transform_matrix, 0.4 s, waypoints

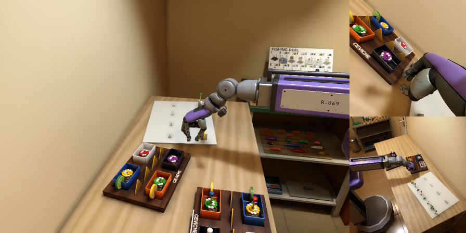R 653 -69 91, 0 1 -100, 100 7 0, 14, tips 15 33 122, 24 62 123, 7 62 123, -9 31 78, -18 32 70. Base. Camera 536 736 599, 20 -86 -46, -97 -23 1
matrix: -0.070 0.998 0.002 0.653 0.997 0.070 0.006 -0.069 0.006 0.002 -1.000 0.091; gripper: 0.014; thumb: 0.015 0.033 0.122; index: 0.024 0.062 0.123; middle: 0.007 0.062 0.123; ring: -0.009 0.031 0.078; little: -0.018 0.032 0.070
base: 0.000 0.000 0.000

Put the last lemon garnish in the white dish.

matrix: -0.129 0.992 0.002 0.624 0.992 0.129 0.000 -0.171 0.000 0.002 -1.000 0.083; gripper: 0.015; index: 0.024 0.063 0.123; ring: -0.009 0.031 0.077
